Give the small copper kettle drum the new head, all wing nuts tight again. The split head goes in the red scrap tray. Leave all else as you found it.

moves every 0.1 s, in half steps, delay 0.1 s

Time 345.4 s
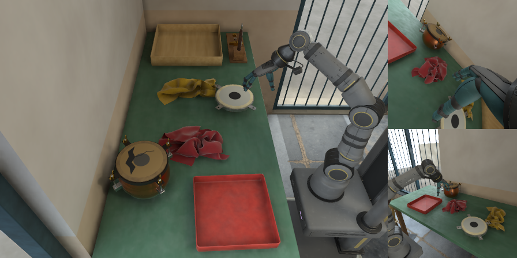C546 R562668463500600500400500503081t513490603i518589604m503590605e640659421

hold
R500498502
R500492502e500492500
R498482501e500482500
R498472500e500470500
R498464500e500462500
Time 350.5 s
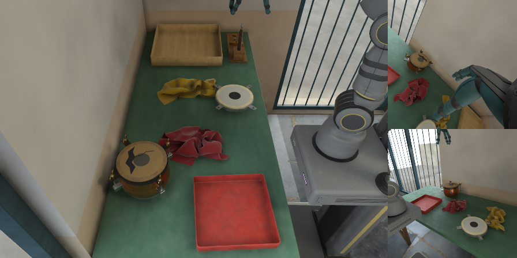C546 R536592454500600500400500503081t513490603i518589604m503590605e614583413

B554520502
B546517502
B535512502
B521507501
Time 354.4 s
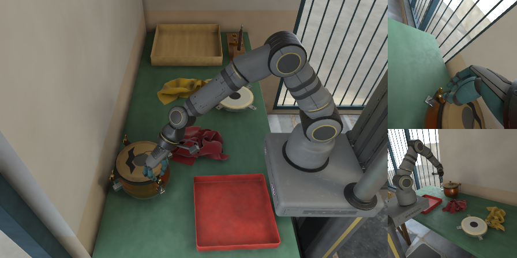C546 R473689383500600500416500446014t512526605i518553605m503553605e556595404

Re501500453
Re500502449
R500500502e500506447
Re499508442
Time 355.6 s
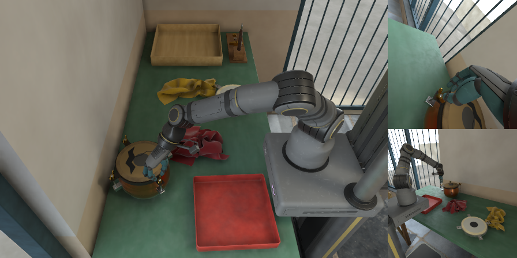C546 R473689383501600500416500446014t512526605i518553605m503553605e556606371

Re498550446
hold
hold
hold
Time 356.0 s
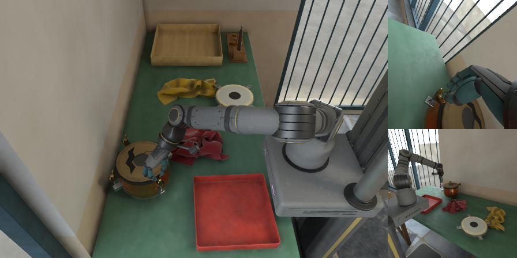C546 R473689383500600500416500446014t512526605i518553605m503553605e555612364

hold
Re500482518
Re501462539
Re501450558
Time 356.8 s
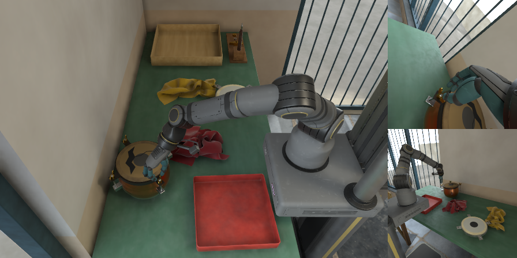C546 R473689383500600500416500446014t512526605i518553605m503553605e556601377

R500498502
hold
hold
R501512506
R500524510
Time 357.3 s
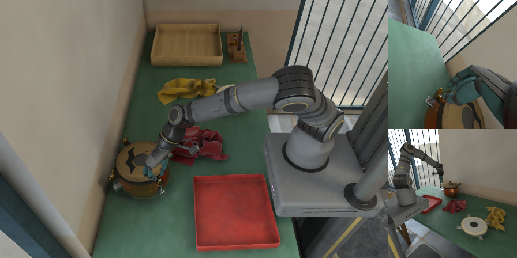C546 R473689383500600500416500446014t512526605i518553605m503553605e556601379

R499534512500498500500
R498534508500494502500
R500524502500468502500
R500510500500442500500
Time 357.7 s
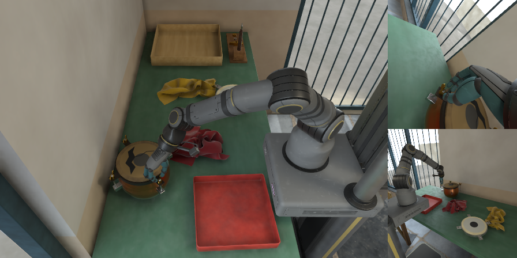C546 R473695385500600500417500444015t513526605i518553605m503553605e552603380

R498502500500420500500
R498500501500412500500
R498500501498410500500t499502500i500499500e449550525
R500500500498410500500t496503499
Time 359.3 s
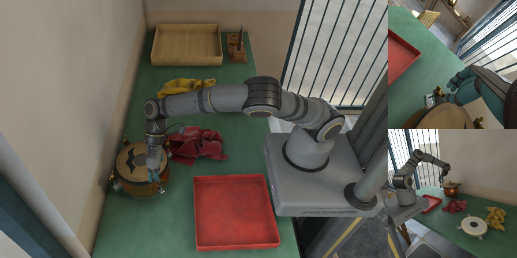C546 R472691384500600500469500405012t509528603i518552605m503553605e543610385

R505500505500644500500e583448452
R505500505500640500500
R503500503502628500500e564500421
R502500500502616500500
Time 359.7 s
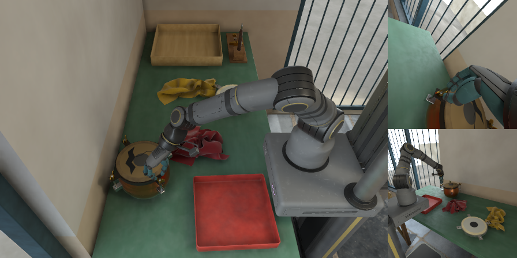C546 R473691385501600499404501473014t512526605i518552605m503553605e560600374

R500500500502606500500e548586359
R498496500502606500500
R497494497504608501500
R499494496504616501500
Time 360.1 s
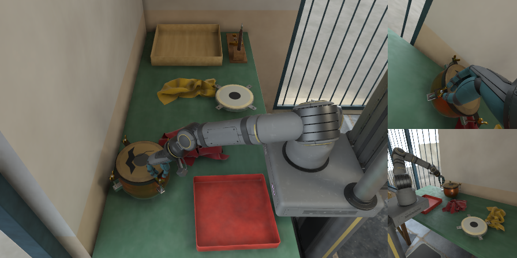C546 R474692385501600498405502531014t513526605i518552605m503553605e566611356

R501498496504628499500
R502500499502638499500e450626492
R502502500502644499500
R501502502502616499500
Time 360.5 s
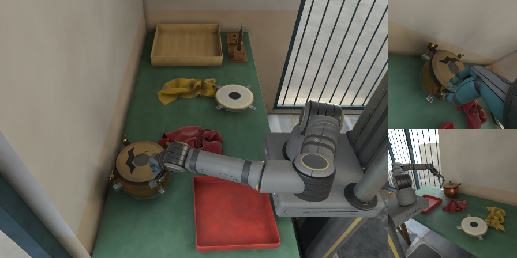C546 R474691384500600498462501592014t513526605i518552605m503553605e561642346

R501502504502568499500
R501500502
hold
hold
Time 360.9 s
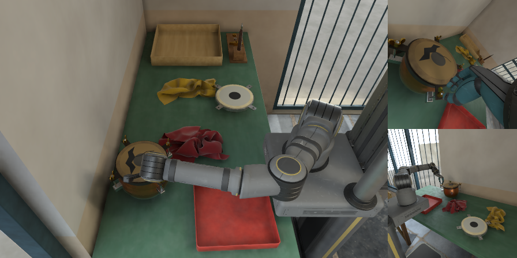C546 R474691384500600500502500600014t513526605i518552605m503553605e555644350

hold
R500500502500500500500
hold
R501512502t500499500i500501500m500501500
R501528502
R501534502500470500500
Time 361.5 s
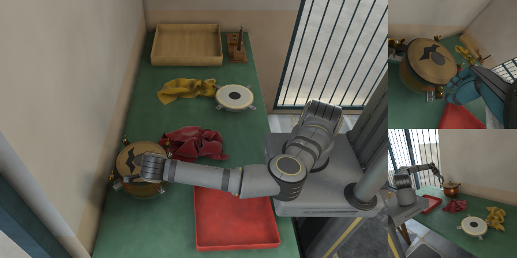C546 R474691384500600500502500600014t513526605i518553605m503553605e555644350

R499524504498422500500e558490464
R499508504500380500500e580460457
R501498504500362502500e572422474
R501496506501368502500
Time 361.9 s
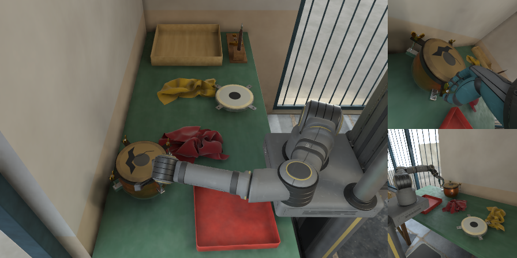C546 R474696384501600499455501589016t512525605i518554605m503553605e565639344

R499498506501382502500
R499500504501394502500
R499502504500400500500
R499500504500404500500i500499500e449352671
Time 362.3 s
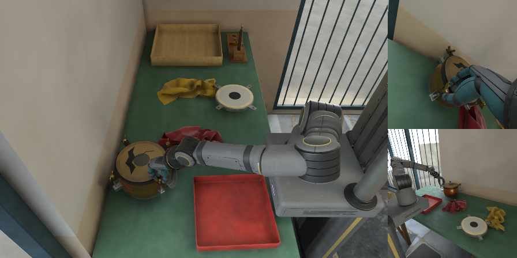C546 R474696385501600499410501544017t513525605i518554605m503553605e566620350

R497496503500404500500i500498500e451394673
R494488501500392502500
R494488499498376501500
R495492497498362501500t498501500
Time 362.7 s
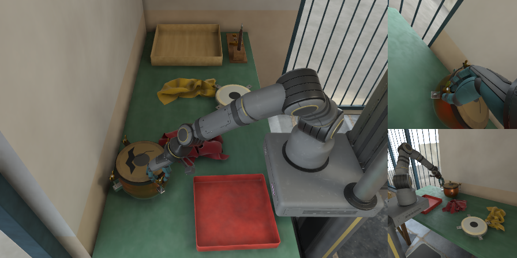C546 R474697385501600501401501486017t514524605i518554606m503553605e558600378

R496496499498356501500t498502499e430546545
R498498500498356500500
R500498500496356499500
R500500500499356498500
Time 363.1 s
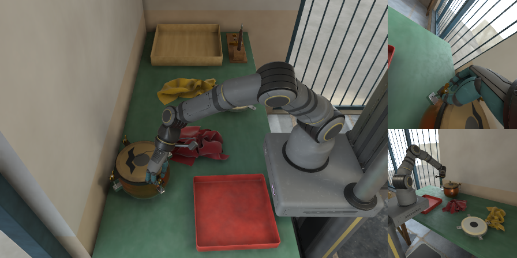C546 R473696384499600501455501411017t513523605i518553606m503553605e544608389

R502500500499358498500t498504499e427602530
R501492502500392498500i500501500
R503482503499440496500i500501500
R501474502499514498500
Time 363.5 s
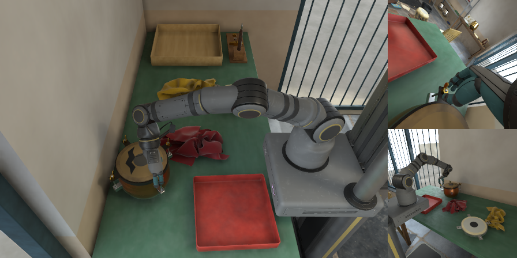C546 R473695384499600500529500404016t513524604i518553605m503553605e534622393

R501474502500578498500
R501480502500622498500t498503500e564406472
R503488507500640498500t501500501e576406467
R503496507500644500500t501498501e581418464
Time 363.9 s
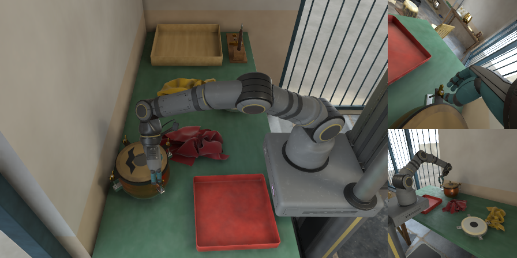C546 R473691384500600500484500401014t511527604i518554605m503553605e543609389

R503500507500644500500t502498500
R505500505500642500500
R505500505500642500500e572464449
R505502505502634499500
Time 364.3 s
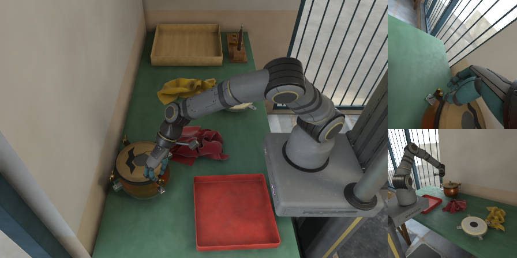C546 R473691384500600499414500450016t513525604i518554605m503553605e557598383

R503502503502620499500
R500500502502608500500
R498498500501606502500
R497494497503610503500
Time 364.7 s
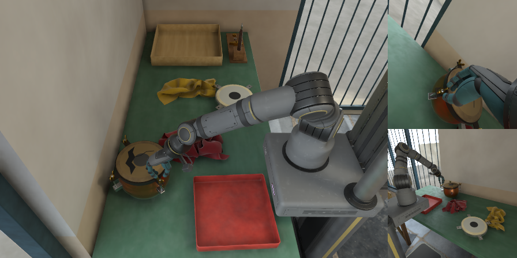C546 R474692385502600499401502513016t513525604i518554605m503553605e563602368

R497492495504618501500e521684376
R499496496504628499500e490674428
R500500498504638499500
R502502500504642499500
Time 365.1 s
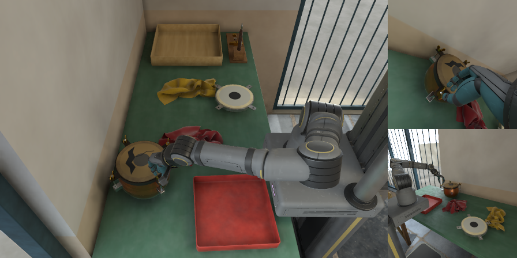C546 R474691384500600498441502581016t513525604i518554605m503553605e565636345

R503510503504622499500
R503526503503576497500
R501536502501510496500e488526505
R500526502499440498500
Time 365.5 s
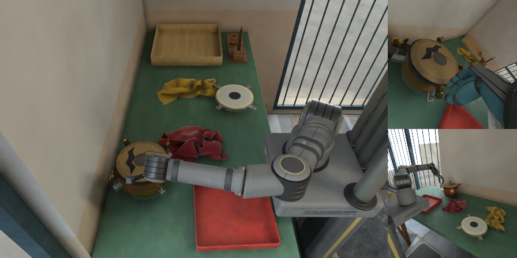C546 R474693384499600500502500600016t513525604i518554605m503553605e555644350

R499510504500388500500
R501500504500362500500
R501498506501362502500e553386500
R499500506501374502500
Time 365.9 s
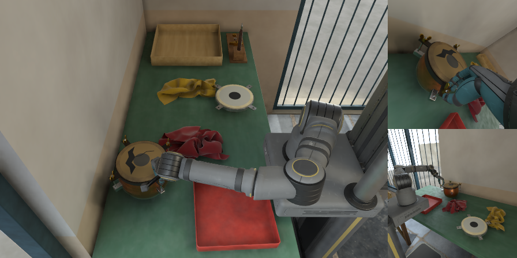C546 R474696384500600499451501587016t513525604i518554606m503553605e564638345

R499502506501384502500i500498500
R499502504502394500500
R499500504500402500500t498500501e453356674
R498494501500406500500i500499499
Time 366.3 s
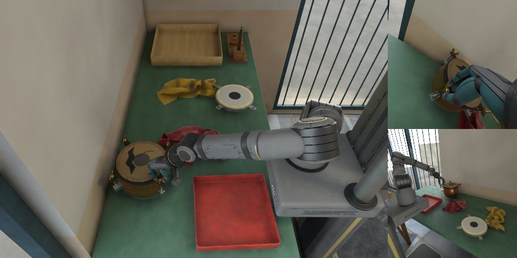C546 R474697385501600499405501532016t514525604i518554606m503553605e564611358

R496490501500396502500t497501500
R494490499500378502500e454490592
R492492498497362503500i501498499e443520560
R495494497498356501500e430544543
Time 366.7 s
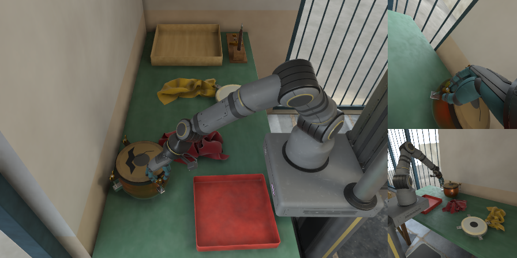C546 R474696385500600501408501460017t513524605i517554605m503553605e554600384

R496498499496354499500
R500498500499354498500t499503499i500499500
R500500500499354498500e422592533
R502500500499356498500t498504499i499500501
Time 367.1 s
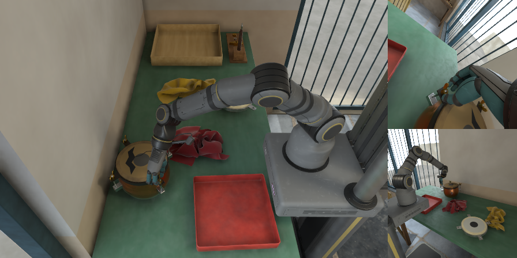C546 R473695384499600501472500404017t513523605i518553605m503553605e541611391

R502500500499386498500t498504499
R503500503499434498500
R503500503500474498500i500501500
hold
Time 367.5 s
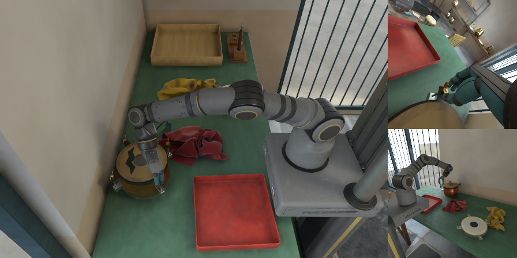C546 R473695384499600500531500405016t513525605i517553606m503553605e534622394

hold
R500498500
R502488500
R502478500500508498500i500499500
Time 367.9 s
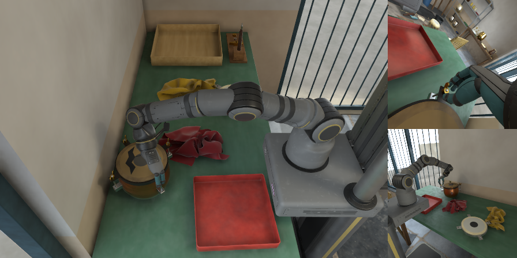C546 R473695384500600500534500406016t512525604i518554605m503553605e534623394

R500472502500550500500
R500474502500596500500e550418479
R507484506500630500500t500501500e573398470
R515492506500642500500t501499500e586400467
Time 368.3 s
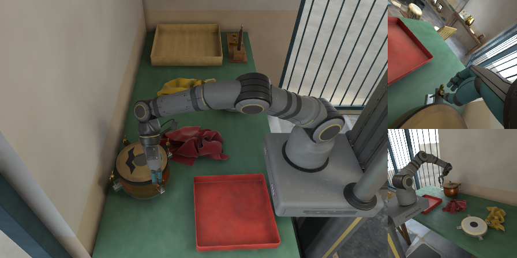C546 R473691384500600500488500401014t511527604i517553605m503553605e541611391

R520496509500644500500e593410471
R522498509500644500500t501498501e593424471
R519500507500642500500e585444469
R515502506500640498500t501499500e574464456
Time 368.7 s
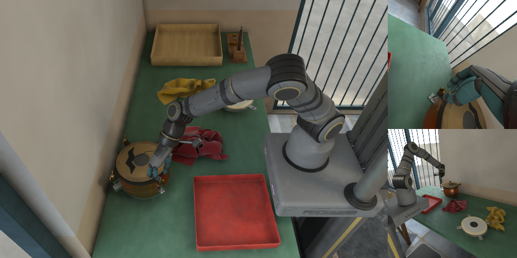C546 R477691385500600500416500446016t512525605i517553605m503553605e557597386

R509504504502628499500e558494427
R505502503502614499500e548534376
R500500500504604501500
R495496497503604503500
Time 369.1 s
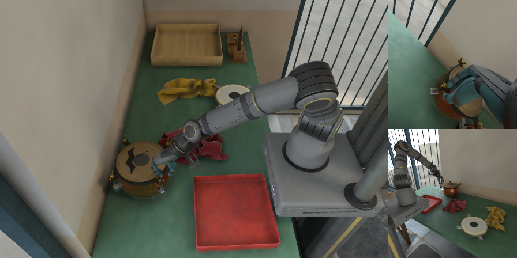C546 R479692386502600499400502510016t513525604i517553605m503553605e564597376

R491492496503608503500
R489492493504618501500
R487496495504630499500
R484500496504640499500e435644487
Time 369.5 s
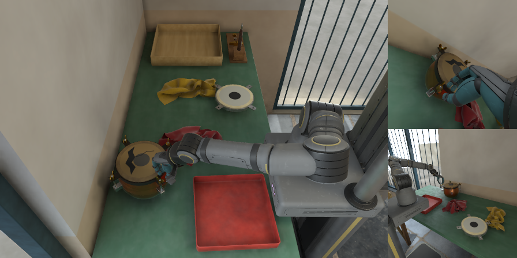C546 R477690385501600498436502577016t513525604i517553605m503553605e569630345

R484502498504644499500e404598531
R487514501502614499500e411564545
R493530503502566499500e445534534
R497534503500494500500e500514498
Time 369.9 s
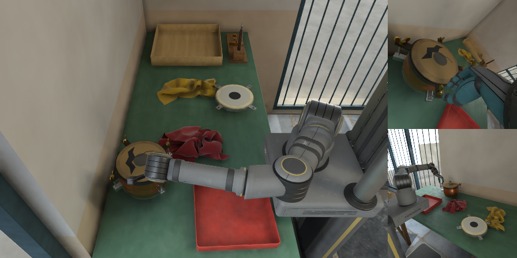C546 R474692384500600500499500600016t513525604i517553605m503553605e557642348

R500522502498426500500e553484467
R500508502498380500500e580456457
R501500504500360500500
R499498506500364502500
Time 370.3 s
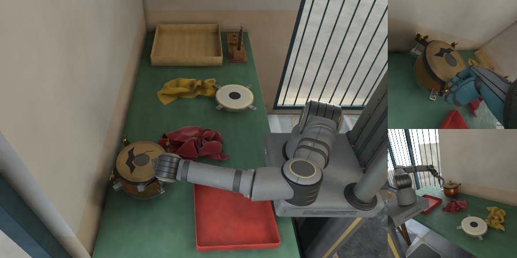C546 R474696384501600499458501591016t513525604i517554606m503553605e562642345

R499500506501376502500
R499502504500388502500
R499502504500396500500t499501501e461338649
R500498502500400500500t498501500
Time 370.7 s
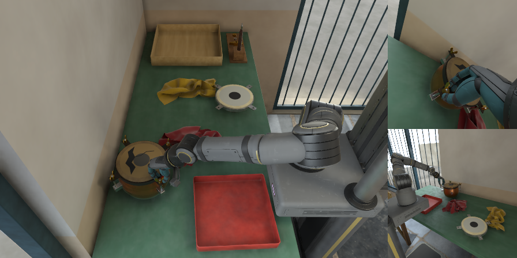C546 R474696385501600499404501530017t514524605i517554606m503553605e564609359

R498494501500400500500i501499499e457412663
R496490501500388502500
R492490498498372501500t498501500
R493492496497360503500e439528558
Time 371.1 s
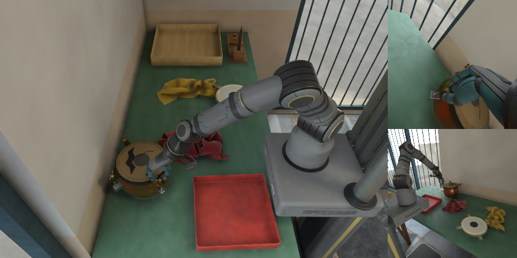C546 R474696385501600501407501464017t513525605i518554605m503553605e556599383

R497496497496356501500i500498500e429550541
R498500500498354500500
R500500500499354498500t499503499
R502502500499354498500t499504499
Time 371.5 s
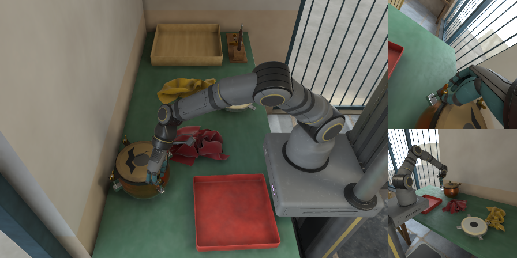C546 R473695384499600501468501405018t513523605i518553605m503553605e543608390

R504500501499360498500t498504498i500501500e430602527
R503492503499400496500t498504498
R503482503501452496500
R501474502500528498500t498504499
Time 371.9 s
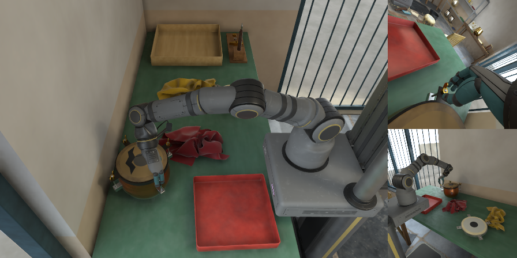C546 R473694384499600500532500405016t513525604i518554605m503553605e534621394

R503474503500588498500
R507482506500628498500t500505499i499496499m500498499e571398476
R515492508499640498500t501498501i499500500m500500499e585400469
R520498509500644500500m500501500e592410466
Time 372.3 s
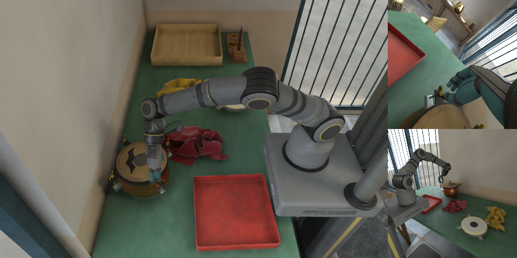C546 R474690384500600500469500405011t512529603i517552605m503552605e545607390

R522500509500644500500e593424471
R521500507502644499500m500501501e589440470
R517502506502642499500t500499500e576462458
R511502505502628499500e558492427
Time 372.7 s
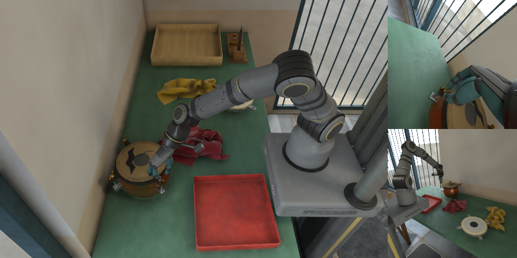C546 R477691385501600500411501454015t513526604i517554605m503554605e557597387

R505504503502614500500e547532378
R500502502502604500500
R494496499503604503500
R491490496503608503500
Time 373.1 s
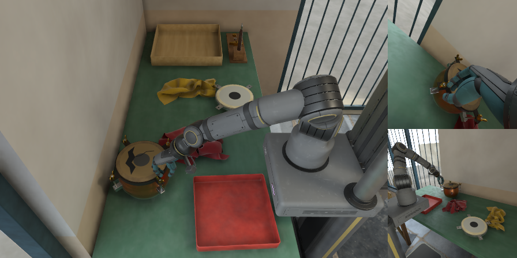C546 R478692386502600498405502531016t513525604i517554605m503554606e568606360

R489492493504618501500
R487496495504630499500
R484500496504640499500
R484502498504644499500e403606526
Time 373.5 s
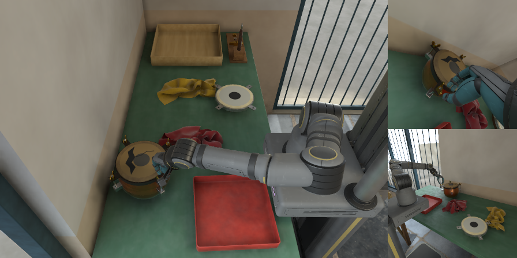C546 R476690384500600498453502588016t513525604i517554605m503554606e566635344

R487512501504618499500
R493530503502572499500
R499534504
R501524502
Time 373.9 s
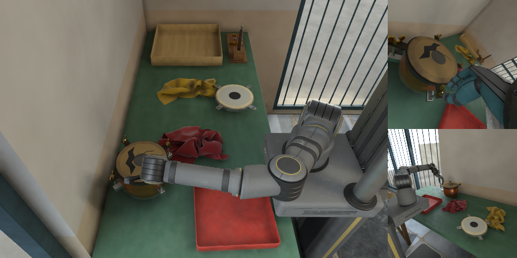C546 R474694384500600500504500600016t513525604i517554605m503554606e554645350

hold
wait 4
R500498502
R497498503
hold
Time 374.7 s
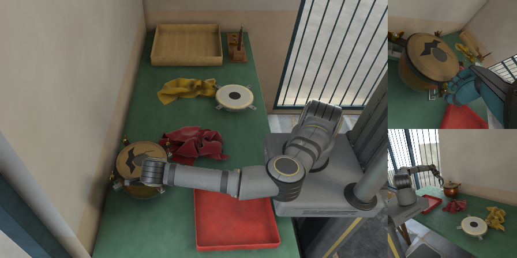C546 R475695384500600500504500600016t513525604i517554605m503554606e554645350

hold
hold
R500498502500450500500
R500498502500402500500e572466457
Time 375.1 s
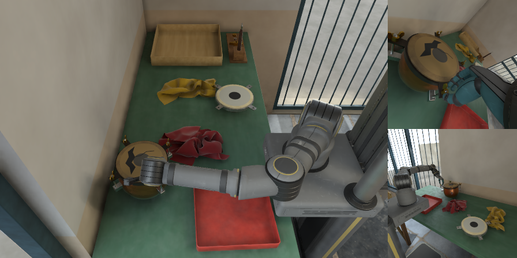C546 R474695384500600500504500600016t513525604i517554605m503554606e555644349

R501498502500364500500
R501498504500360502500e567400487
R499498506500368502500i501499500
R499500506501380502500
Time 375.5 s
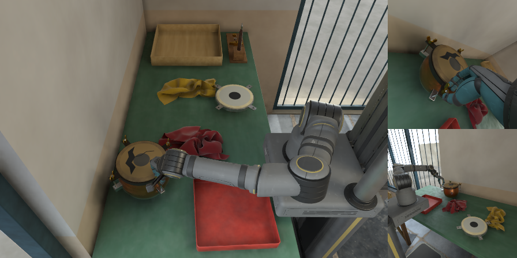C546 R474695384501600499441501580017t513525604i517555605m503554606e566635345

R499502506502390500500
R499502504500398500500i500499500e455346664
R498498501500402502500
R498492501500398502500t498501500i500498500e457428654
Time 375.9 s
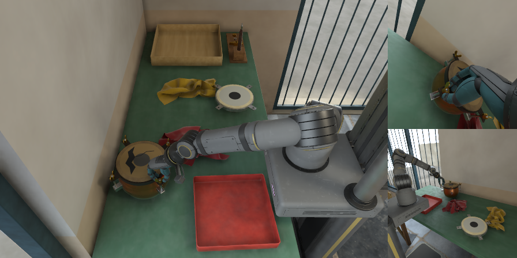C546 R474696385502600500401502516017t514525604i518554605m503554606e560602370

R494488501499382504500e457474613
R494490499498366501500
R492492498498356501500t498501500
R496496499498354501500
